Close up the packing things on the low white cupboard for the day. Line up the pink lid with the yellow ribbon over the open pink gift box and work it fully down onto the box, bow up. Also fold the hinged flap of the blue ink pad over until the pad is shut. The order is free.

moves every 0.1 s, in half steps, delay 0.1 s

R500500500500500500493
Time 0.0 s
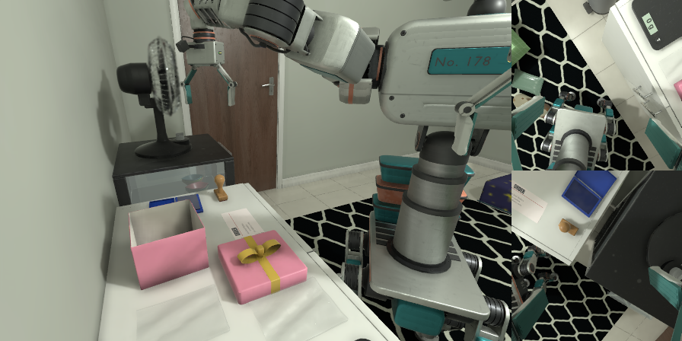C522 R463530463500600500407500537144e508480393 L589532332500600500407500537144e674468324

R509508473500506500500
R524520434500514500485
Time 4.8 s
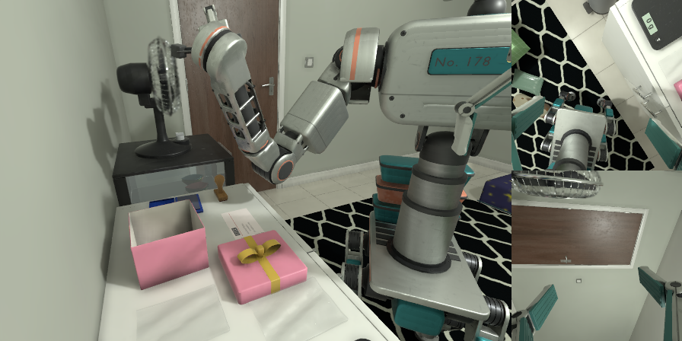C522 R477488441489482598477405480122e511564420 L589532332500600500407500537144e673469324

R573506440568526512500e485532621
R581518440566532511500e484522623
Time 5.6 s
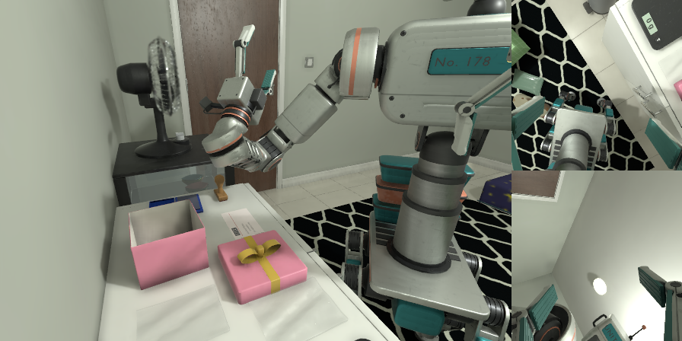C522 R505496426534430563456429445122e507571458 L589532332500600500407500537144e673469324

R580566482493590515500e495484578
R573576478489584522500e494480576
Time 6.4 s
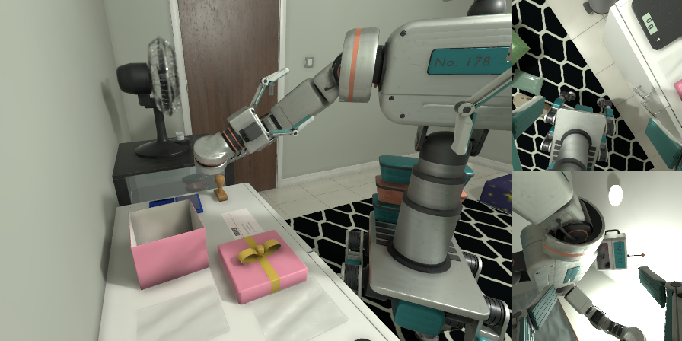C522 R527520418584449517450414487122e501557486 L589532332500600500407500537144e673469324

R517480436578480488500e433378518
R513486424586484482500e438378509
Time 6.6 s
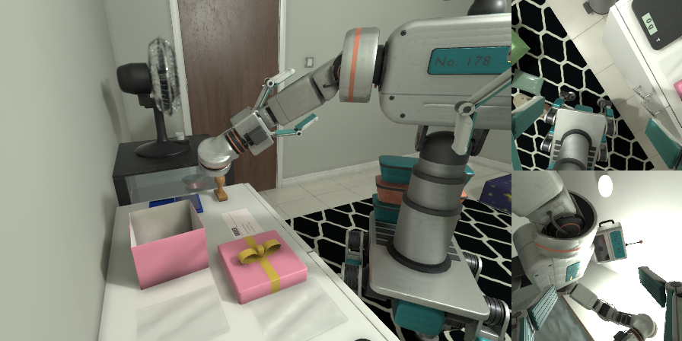C522 R529519413582444511450420467122e495548487 L589532332500600500407500537144e673469324

R508492406585494480500e449392500
R502492385570508481500e464426488
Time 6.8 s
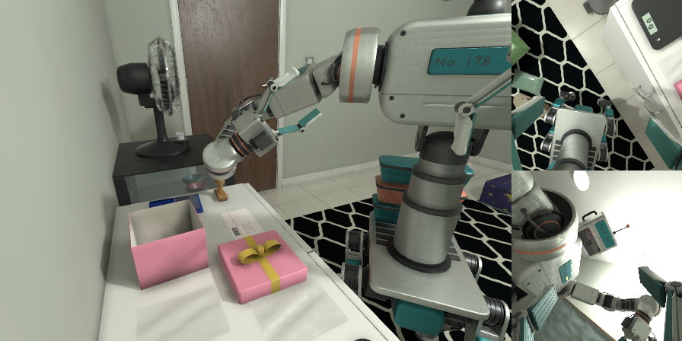C522 R529518408579439503448430451122e493543488 L589532332500600500407500537144e673469324

R496484366554520482500e477464475
R488478353544528481500e484488467
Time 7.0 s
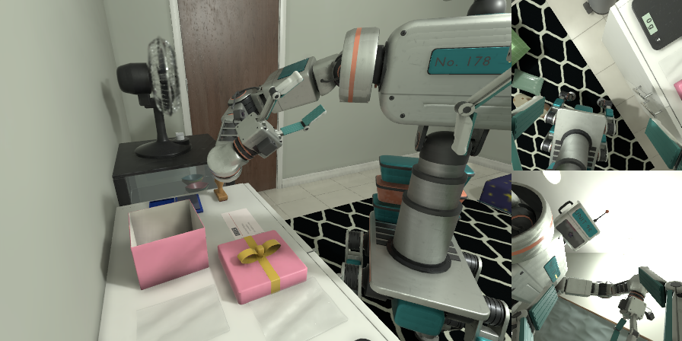C522 R530517396575436486442446439122e489535486 L589532332500600500407500537144e673468324

R480476346542530480500e487496464
R472478343546530477500e487496462
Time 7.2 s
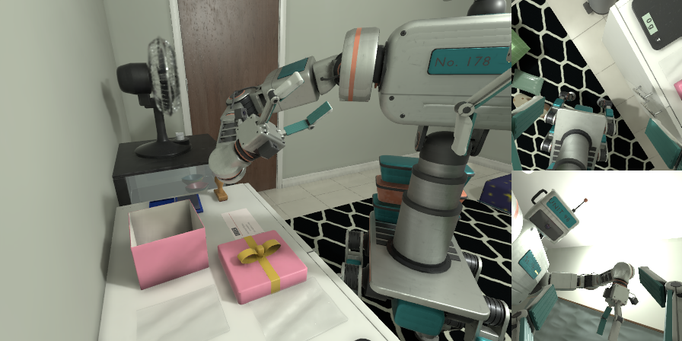C522 R529516387572434476437453438122e488535484 L589532332500600500407500537144e673469324

R468482344549526474500e487494462
R463492344554524471500e486490460
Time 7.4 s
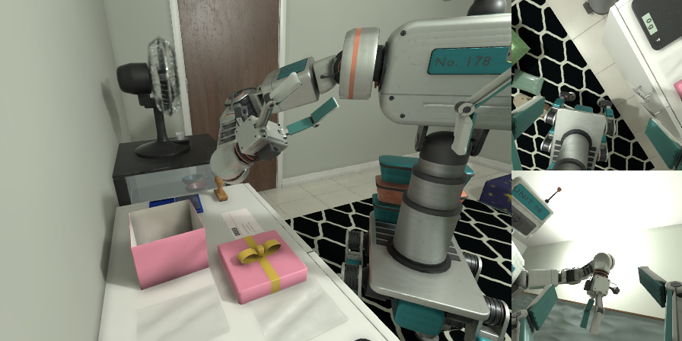C522 R526514371564434460428468438122e487536479 L589532332500600500407500537144e673468324

R463502346556520470500e486490460
R461512350561518470500e487488462
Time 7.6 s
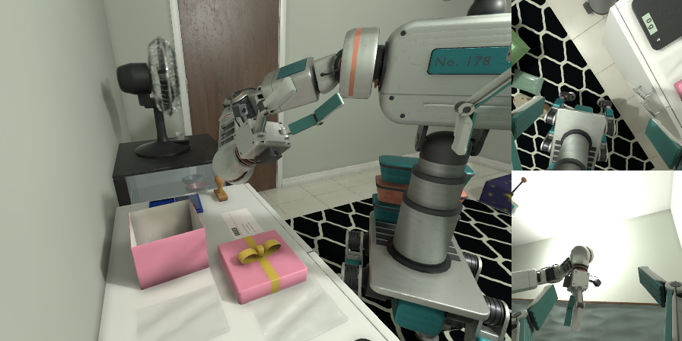C522 R524513362558435450424479439122e486535477 L589532332500600500407500537144e673468324

R463522357563516468500e487486462
R466534367566514467500e489482465
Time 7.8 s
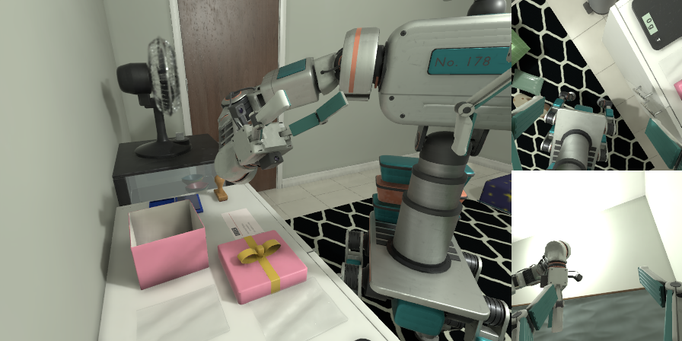C522 R521515350550440437420496440122e485535474 L589532332500600500407500537144e673469324

R472546375566510465500e487480462
R477558385569508464500e489480463
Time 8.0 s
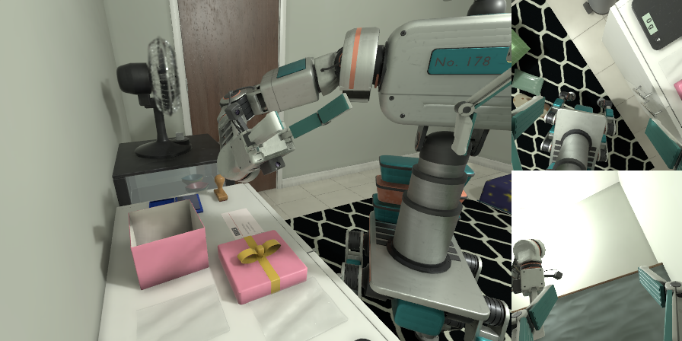C522 R518518339543448426418514444122e484534470 L589532332500600500407500537144e673468324

R484566396569506464500e489480463
R492574409571504465500e489476465
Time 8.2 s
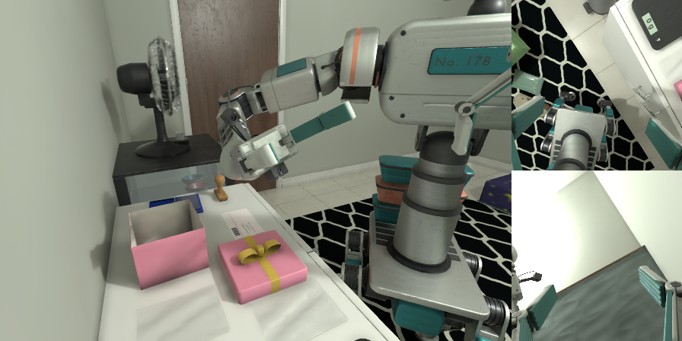C522 R516524327535462414420536451122e483532466 L589532332500600500407500537144e673468324

R500582424570502466500e489474465
R506588437572502467500e490472467
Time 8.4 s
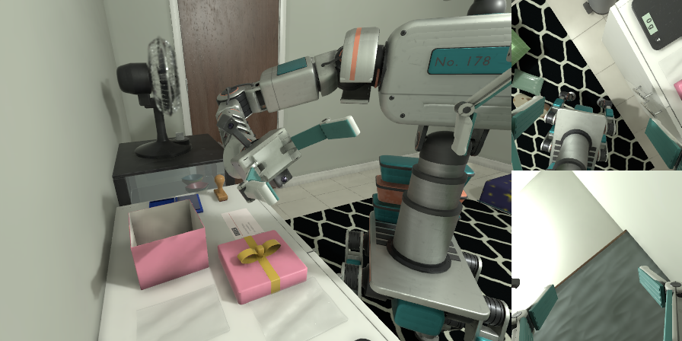C522 R516529322532473409423548458122e483531464 L589532332500600500407500537144e673468324

R514590452571500469500e490470467
R519590468571500471500e491468470
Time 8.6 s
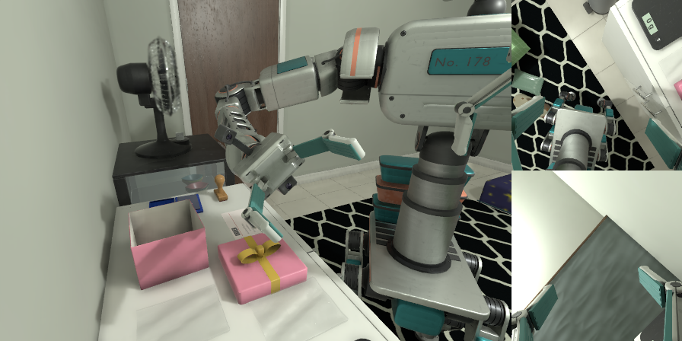C522 R516536317530488405428563469122e482529461 L589532332500600500407500537144e673469324

R525592483570500473500e489468469
R526588492567500476500
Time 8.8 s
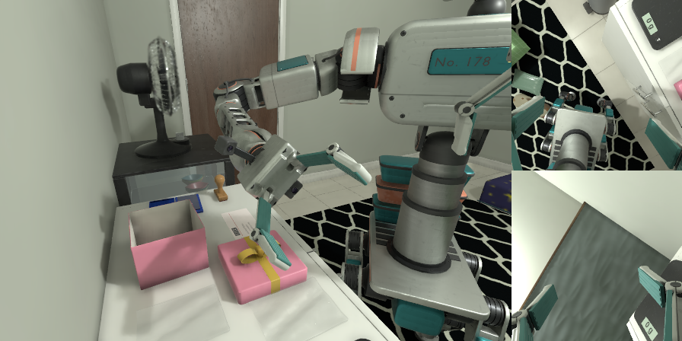C522 R517544314530504405434573483122e481527459 L589532332500600500407500537144e673469324

R523582499566500480500e494468466
R520576504562500485500e494468466
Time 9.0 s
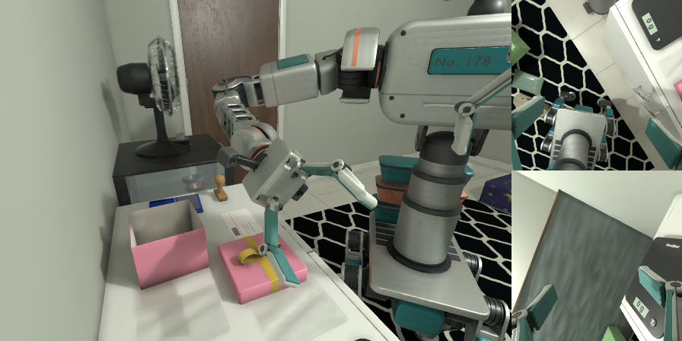C522 R520553314531524408441581501122e480524455 L589532332500600500407500537144e673468324

R515568511561502489500e494460460
R513562519558502492500e496464463
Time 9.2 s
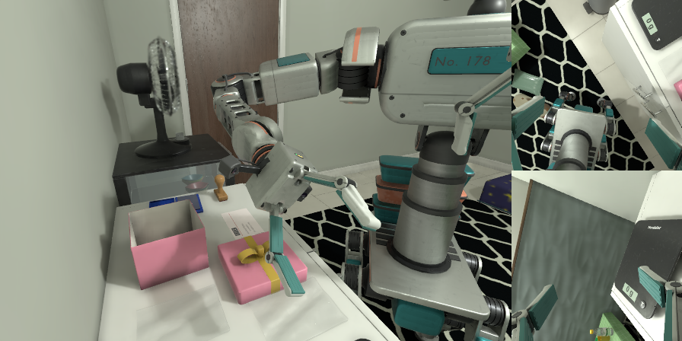C522 R521557314532534412444582511122e480522453 L589532332500600500407500537144e673468324

R508554526557504494500e497464465
R504548533554504495500e498464468
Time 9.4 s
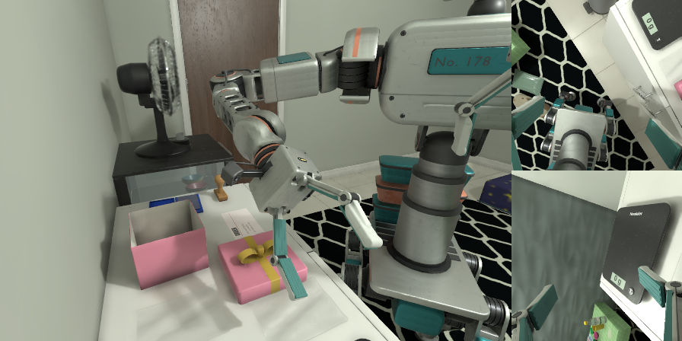C522 R522563316533550420446580528122e479518449 L589532332500600500407500537144e673469324

R500542538553506499500e499464472
R496538543552506501500e499460470
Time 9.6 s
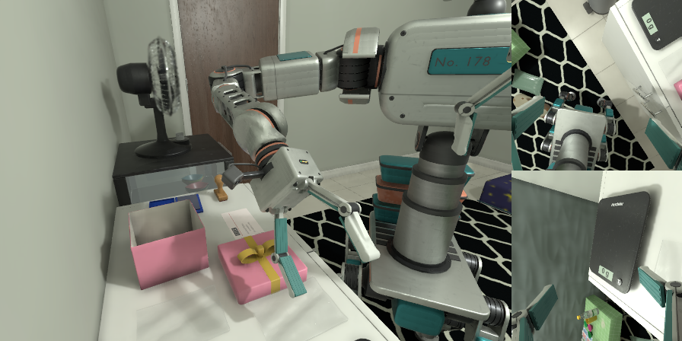C522 R523566318532559426448576538122e479516448 L589532332500600500407500537144e673468324

R491530546550508502500e500462475
R488524549547508503500e501456473
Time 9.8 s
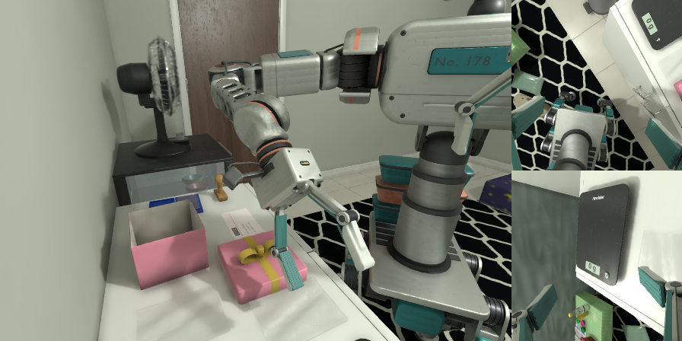C522 R522570323530571437449568552122e479512445 L589532332500600500407500537144e673468324

R483518551545510504500e501460477
R480512553542510508500e502460482
